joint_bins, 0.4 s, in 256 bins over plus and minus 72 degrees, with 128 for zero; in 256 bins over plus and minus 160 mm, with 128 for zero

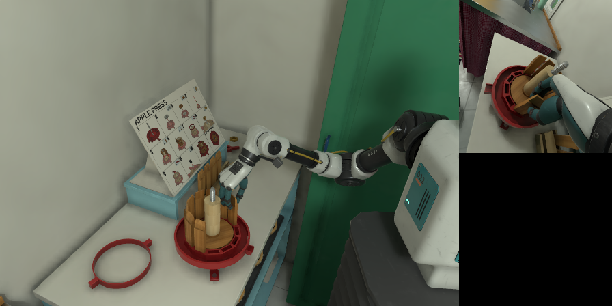R joints 7 39 116 58 -81 -21, 451 -311 998, 2 2 -100, 75 66 3, 18, tips 15 31 124, 23 64 125, 6 63 125, -10 41 58, -21 37 57. Torso joints 452. Base. Camera 432 523 1727, 4 -84 -55, -100 -7 3

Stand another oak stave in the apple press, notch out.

128 128 128 128 128 128 71 128 128 128 128 127 128 128 128 128 128 127 132 128 128 129 128 128 128 128
